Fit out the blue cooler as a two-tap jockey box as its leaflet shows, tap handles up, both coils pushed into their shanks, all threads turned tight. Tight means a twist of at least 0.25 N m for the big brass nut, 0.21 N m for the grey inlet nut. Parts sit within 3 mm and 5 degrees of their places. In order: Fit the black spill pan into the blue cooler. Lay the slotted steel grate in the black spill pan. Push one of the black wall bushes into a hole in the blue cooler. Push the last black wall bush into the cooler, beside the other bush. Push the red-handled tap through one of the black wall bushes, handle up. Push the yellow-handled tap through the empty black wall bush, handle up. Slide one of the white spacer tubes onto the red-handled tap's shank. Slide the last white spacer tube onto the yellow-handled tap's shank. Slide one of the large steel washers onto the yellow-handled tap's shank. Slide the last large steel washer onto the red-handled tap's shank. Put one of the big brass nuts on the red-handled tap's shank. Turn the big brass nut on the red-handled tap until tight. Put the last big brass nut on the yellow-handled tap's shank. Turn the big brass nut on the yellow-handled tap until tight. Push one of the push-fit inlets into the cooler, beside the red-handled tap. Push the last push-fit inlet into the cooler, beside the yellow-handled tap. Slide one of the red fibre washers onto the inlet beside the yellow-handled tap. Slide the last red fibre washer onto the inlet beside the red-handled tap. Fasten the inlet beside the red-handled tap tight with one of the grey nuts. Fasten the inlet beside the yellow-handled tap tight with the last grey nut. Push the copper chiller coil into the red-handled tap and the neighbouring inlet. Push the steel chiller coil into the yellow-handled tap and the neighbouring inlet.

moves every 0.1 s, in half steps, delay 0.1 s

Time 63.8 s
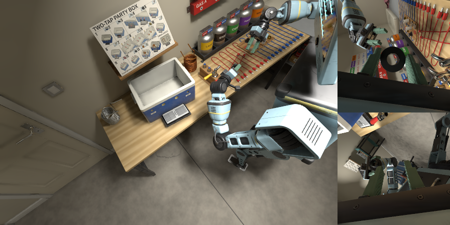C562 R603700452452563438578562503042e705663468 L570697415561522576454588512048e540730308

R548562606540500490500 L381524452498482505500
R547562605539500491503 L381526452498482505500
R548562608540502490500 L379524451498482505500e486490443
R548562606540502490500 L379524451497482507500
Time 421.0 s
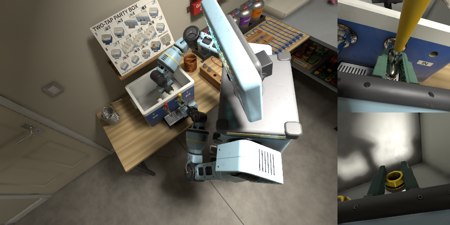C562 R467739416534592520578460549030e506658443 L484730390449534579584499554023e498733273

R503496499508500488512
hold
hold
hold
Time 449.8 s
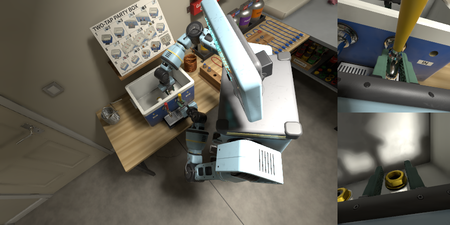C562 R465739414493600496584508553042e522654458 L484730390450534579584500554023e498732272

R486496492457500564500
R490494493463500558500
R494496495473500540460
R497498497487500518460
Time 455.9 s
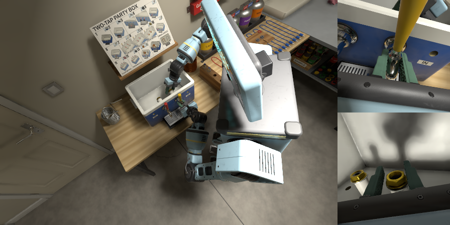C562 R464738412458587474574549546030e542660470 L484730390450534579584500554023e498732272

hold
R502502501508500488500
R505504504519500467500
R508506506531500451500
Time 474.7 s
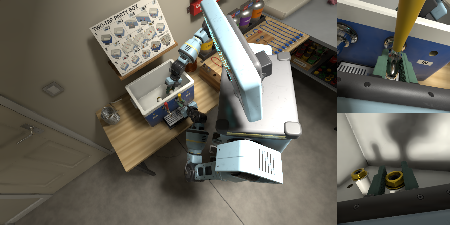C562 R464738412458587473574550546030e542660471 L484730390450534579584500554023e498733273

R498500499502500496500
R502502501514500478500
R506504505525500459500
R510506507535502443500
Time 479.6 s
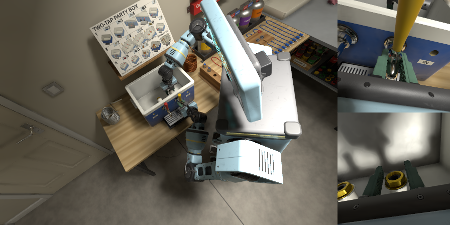C562 R465739413487599492584515553042e530654464 L484730390449534579585502553023e497732273

R490496493468500551460
R495498496480500530460
R498498499492500512460
hold
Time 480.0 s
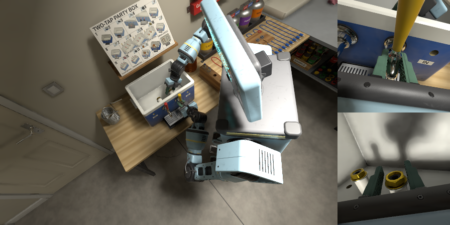C562 R464738412458587473574549546042e542660470 L484730390449534579584502553023e497732273

R500502500
hold
R500500500500500500468
hold
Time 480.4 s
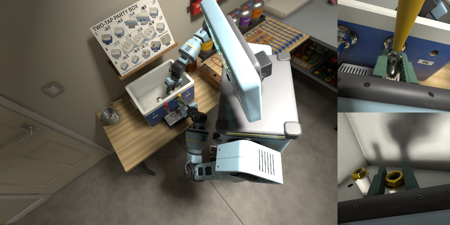C562 R464738412458587474574550546030e542660471 L484730390449534579584502554023e497732273

R500500500502500496500
R504502502512500479500
R506504505525500459500
R510504507535500443500e401456442
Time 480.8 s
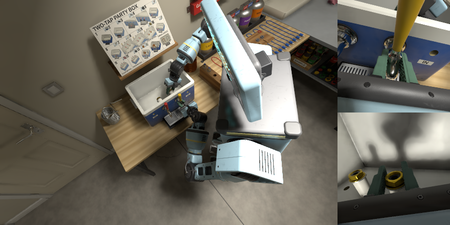C562 R465739412472594482580534550030e535657467 L484730390449534579584502554023e498733273

R512502508541502435500
R514500508544502432500
R514496508544502432500
R512494508539500439500
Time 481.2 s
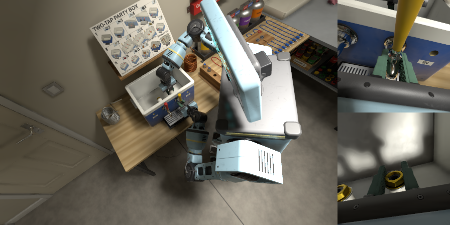C562 R468739414520597512582476552030e512652449 L484730390449534579584501554023e498733273

R509494504532500449500
R505494502520500470500
R503496499507500490512
R501498498
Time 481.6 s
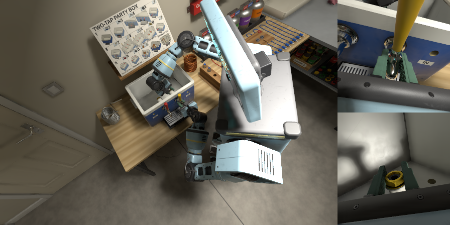C562 R469738415543587526573450546036e503654438 L484730390449534579584501554023e498733273

R500500500500500500500
hold
R499502502498500504500
R496504500486500520500e525484531
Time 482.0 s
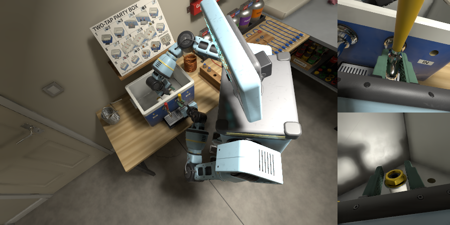C562 R469738415542587526574451546042e503654438 L484730390449534579585502553023e497732273

R491504496475500541500
R489504495465500557500
R488506492458500562500
R484500493456500568500
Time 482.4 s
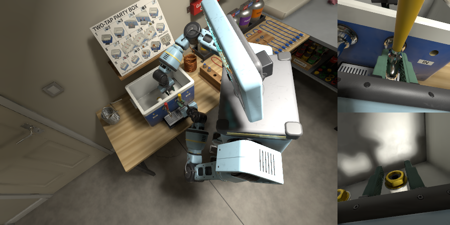C562 R466739413500600500585500553042e518652455 L484730390449534579585502553023e497732272

R484496491456500568500
R489496491461500561500e603530567
R490496493468500551460
R495496498480500530460
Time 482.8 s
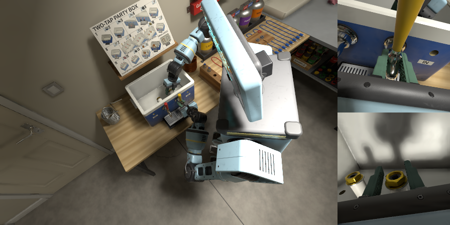C562 R464738412460588475575548546031e539658469 L484730390449534579585502553023e497732273

R498496499492500512466
L500500500
R498500499502500496500
R503502503513500477500
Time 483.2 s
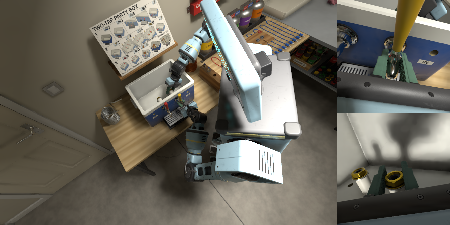C562 R464738412460588475575547547030e541659470 L484730390449534579584502554023e497732273

R506504505525500459500
R509504509537502444500
R511502509542502433500
R513498510544502432500
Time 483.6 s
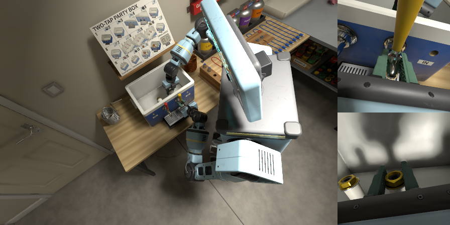C562 R466739413495600496584506553030e523652459 L484730390449534579584502554023e498733273

R513494510543502434500e393486396
R512492508540502437500
R508492506535502448500
R505494502520502470500
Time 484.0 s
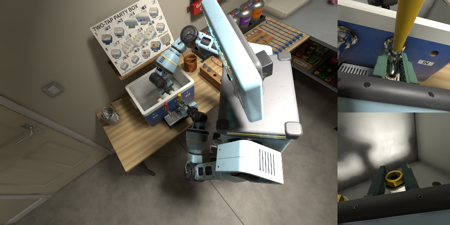C562 R469738415539589524575455548030e504653439 L484730390449534579584502554023e498732273

hold
R500498500501500498500
hold
hold
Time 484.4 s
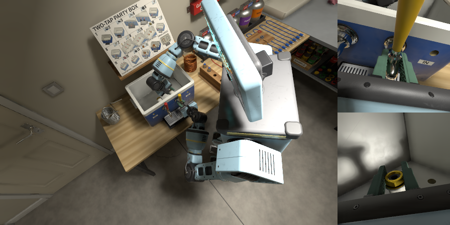C562 R469738415542587527573450546030e503654437 L484730390449534579584502554023e498732273

R498498499500500500512
hold
hold
hold
R500500500497500501500
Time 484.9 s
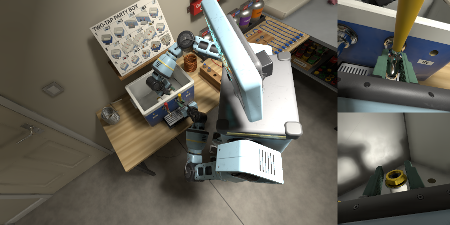C562 R469738415542587527573450546042e502653437 L484730390449534579584502554023e498732273

R496502498486500520500
R493504497475500541500
R490504498465500557500
R487504494460500563500e595494596
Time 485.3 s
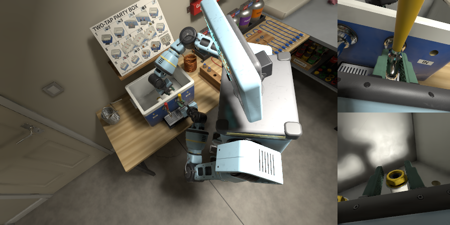C562 R467739414518598511583479552042e513651450 L484730390449534579585502553023e498732273

R484500491457500566500e605508592
R484498491456500568500e611524584
R488496492459500560500
R492496494466500550460
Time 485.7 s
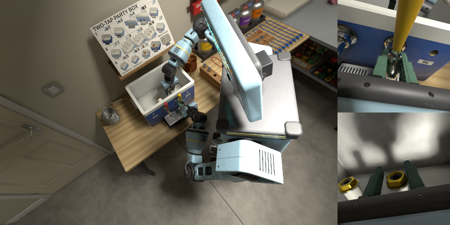C562 R464738412471594481580535549042e535655467 L484730390449534579584502554023e498732273

R495496498481500531460
R498500499492500512460
R498500499499500502469
R498500499502500496500
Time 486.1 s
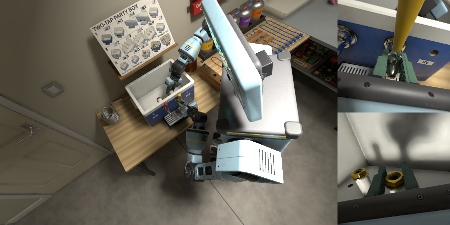C562 R464738412458587473574550546030e542659470 L484730390449534579584502554023e498732273

R502502501514500480500
R506504505525500459500
R510504507536502441500
R512502508543502436500
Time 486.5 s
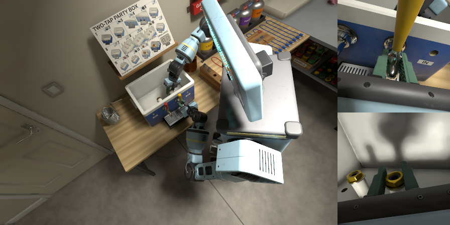C562 R465739413477596485581528551030e529654463 L484730390449534579584502554023e498732273

R514500508544502432500e387472406
R514496508544502432500
R512494508539502439500
R509492504532502449500
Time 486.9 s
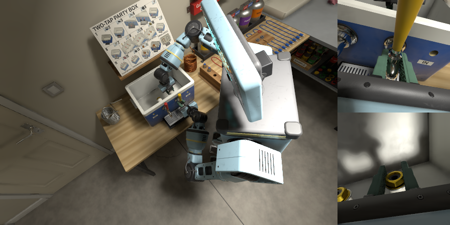C562 R468739415526595515581470551030e507651444 L484730390449534579584502554023e498732273

R506494501520500470500
R503496499508500488512
hold
hold
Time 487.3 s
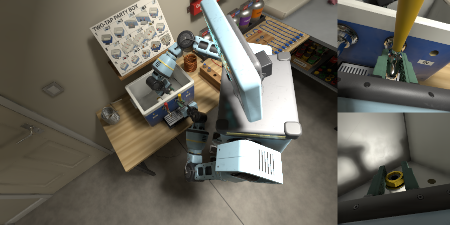C562 R469738415543587526573450546042e502653437 L484730390449534579584502554023e498732273

hold
R500500500498500504500
R496504498488500521500e527502541
R493504497475500541500
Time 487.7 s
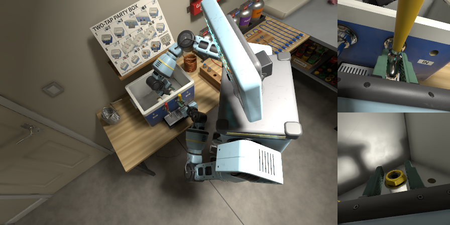C562 R468738414533592521578461549042e505653441 L484730390450534579585501553023e498732273

R490504498463500556500
R485502493460500563500
R484502491458500567500
R485498489456500568500
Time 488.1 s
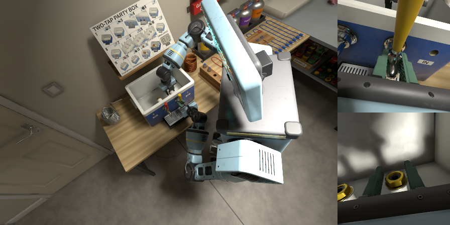C562 R465739413487599492584515552042e524654460 L484730390449534579584502553023e498732273

R488496492459500560500
R490494493468500551460
R495498496481500531460
R498500499492500512465
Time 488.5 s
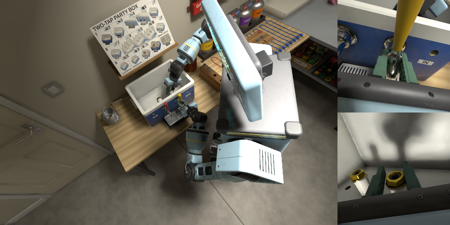C562 R464738412459587474574549546030e542661470 L484730390449534579584502554023e498732273

hold
R500500500502500496500
R504502502512500479500
R506504505525500459500
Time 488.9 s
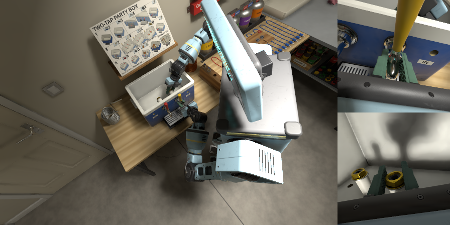C562 R464738412463590477577544547030e540660470 L484730390449534579584502554022e498732273

R510504507536500441500e400458444
R512502508541500435500e387460424
R514500508544500432500e385474410
R514496508544502432500e392490400
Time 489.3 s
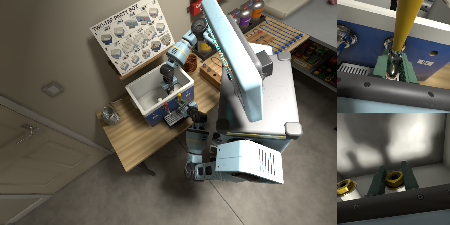C562 R467739414514599508583484553030e518653455 L484730390449534579584501554023e498732273

R512494508539502439500
R511492505532500449500
R507494503521500468500
hold
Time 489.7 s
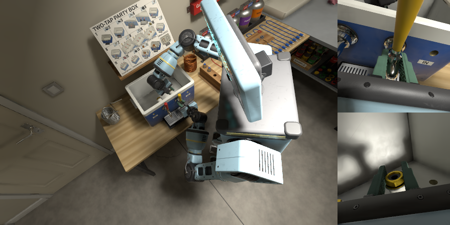C562 R469738415542587526574450546030e503655439 L484730390449534579584501554023e498732273

hold
R500500500
hold
hold
hold
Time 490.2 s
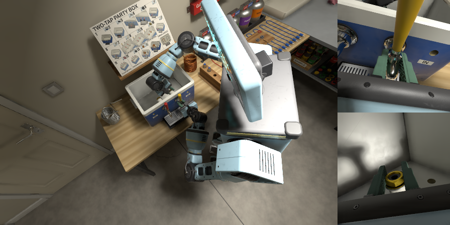C562 R469738415543586527573450546030e503655438 L484730390449534579584502554023e498732273

R500500500500500500512
hold
hold
hold
R500500500499500502500
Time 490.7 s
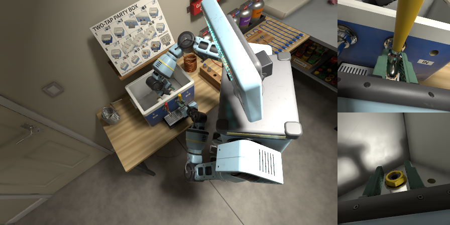C562 R469738415543586527573450546042e503655438 L484730390449534579584502553023e498732273

R496502498488500517500
R493504497476500538500
R491504496466500555500
R488504492460500563500
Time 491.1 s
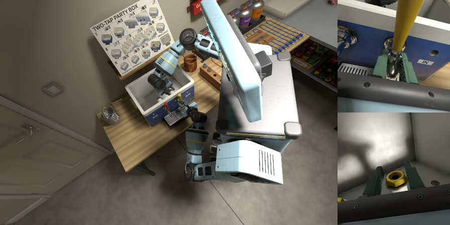C562 R468739414525595516581470551042e512653450 L484730390449534579585502553023e498732273

R486500492457500566500
R487498490456500568500e614522583
R489496491460498563500e606528566
R490496493464498554460e592534549
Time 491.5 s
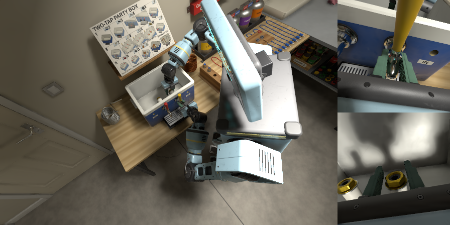C562 R465738412477596486582527551042e535657467 L484730390449534579584502553023e498732273

R494500495478500534460
R496498498491500516460
hold
hold
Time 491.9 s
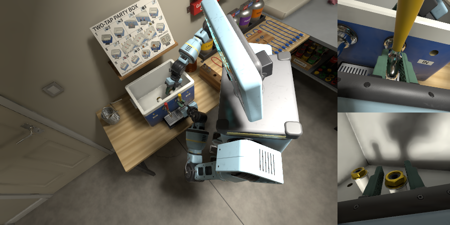C562 R464738411457586473573550546037e543661471 L484730390449534579585502553023e498732273

R502502501501500498463
hold
hold
hold
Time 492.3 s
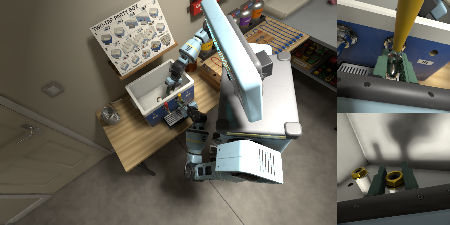C562 R464738412458587473573550546030e543661471 L484730390449534579584502553022e498732273

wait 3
R499502502
hold
hold
R502504505508500488500
R503506508517502477500
